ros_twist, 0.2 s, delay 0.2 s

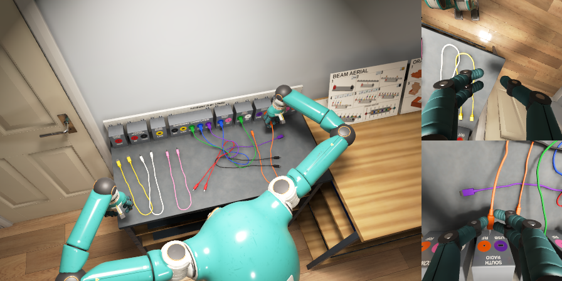R 429 -479 101, 4 2 -100, 25 97 3, 7, tips 0 -14 145, 12 11 147, -12 9 146. L 382 328 147, 1 -1 -100, 0 100 -1, 27, tips 0 23 146, 12 -21 147, -12 -21 147. Base. Camera -161 270 1384, 44 -29 -85, -53 -85 2

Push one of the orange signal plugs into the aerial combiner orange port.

right_twist: {linear: {x: -0.060, y: -0.240, z: -0.002}, angular: {x: -0.03, y: -0.04, z: 0.12}}
right_gripper: {position: 0.000}
right_thumb: {thumb_x: 0.000, thumb_y: 0.000, thumb_z: 0.000}
right_index: {index_x: 0.000, index_y: 0.000, index_z: 0.000}
right_middle: {middle_x: 0.000, middle_y: 0.000, middle_z: 0.000}
left_twist: {linear: {x: 0.000, y: 0.000, z: 0.000}, angular: {x: 0.00, y: 0.00, z: 0.00}}
left_gripper: {position: 0.027}
left_thumb: {thumb_x: 0.000, thumb_y: 0.000, thumb_z: 0.000}
left_index: {index_x: 0.000, index_y: 0.000, index_z: 0.000}
left_middle: {middle_x: 0.000, middle_y: 0.000, middle_z: 0.000}
cmd_vel: {linear: {x: 0.000, y: 0.000}, angular: {z: 0.00}}
